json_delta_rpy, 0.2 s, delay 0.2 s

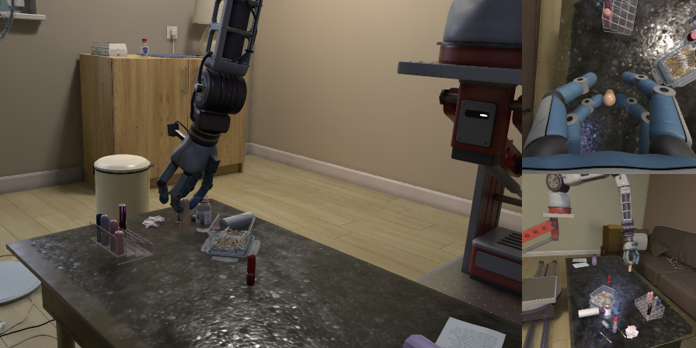R 733 -374 611, 7 -40 -92, -99 -17 0, 33, tips 18 -25 147, 18 25 146, -18 15 145, -18 -15 145. Base. Camera 1303 451 938, -67 -69 -26, -73 69 5

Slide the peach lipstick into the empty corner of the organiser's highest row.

{"arm": {"position": {"x": 5.6, "y": -3.7, "z": 0.8}}}
